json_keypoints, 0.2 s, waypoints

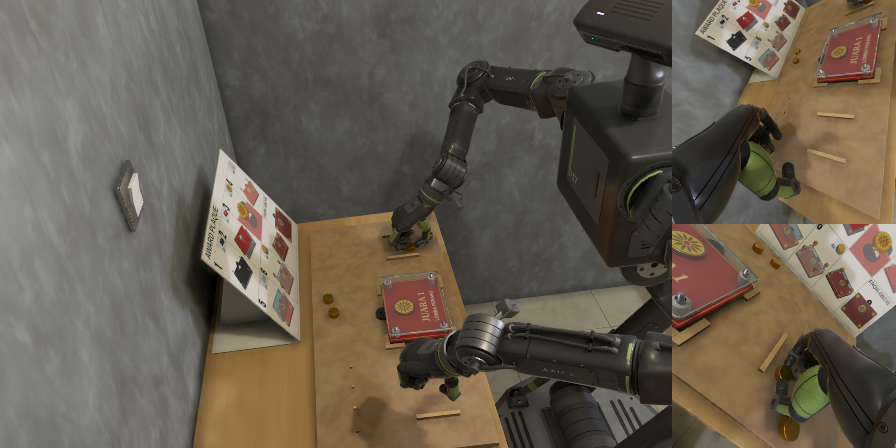R 411 -216 11, 1 0 -100, 99 16 1, 9, tips 17 30 107, 17 65 108, 6 43 74, -10 40 66, -21 39 59. L 450 294 130, 0 -1 -100, -69 73 -1, 21, tips 17 -21 107, 17 -72 108, 6 -44 74, -10 -40 67, -22 -39 60. Base. Camera 550 970 992, 2 -80 -59, -99 6 -11
{"right": {"points": [409.6, -216.1, 130.9, 397.0, -218.5, 10.7, 425.5, -213.9, 11.1], "thumb": [17.0, 30.2, 106.7], "index": [17.5, 64.8, 108.1], "middle": [6.3, 43.2, 74.0], "ring": [-9.7, 40.1, 66.2], "little": [-21.1, 38.7, 59.4]}, "left": {"points": [449.7, 296.2, 250.0, 435.7, 309.5, 129.8, 464.0, 279.4, 130.2], "thumb": [16.9, -21.3, 106.7], "index": [16.6, -71.7, 108.0], "middle": [6.4, -43.5, 74.2], "ring": [-9.9, -40.3, 66.5], "little": [-21.6, -38.9, 60.0]}, "base": [0.0, 0.0, 0.000]}

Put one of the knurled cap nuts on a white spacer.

{"right": {"points": [410.5, -216.2, 133.6, 401.7, -218.0, 13.5, 421.5, -214.9, 13.7], "thumb": [17.4, 32.3, 104.4], "index": [18.6, 59.9, 104.8], "middle": [6.3, 43.2, 72.0], "ring": [-9.7, 40.1, 63.1], "little": [-21.1, 39.7, 57.4]}, "left": {"points": [450.0, 296.1, 249.8, 436.0, 309.4, 129.6, 464.3, 279.5, 130.1], "thumb": [17.4, -21.4, 106.5], "middle": [6.4, -43.6, 73.9], "ring": [-10.0, -40.4, 66.8], "little": [-21.1, -39.0, 60.2]}, "base": [0.0, -0.2, 0.000]}
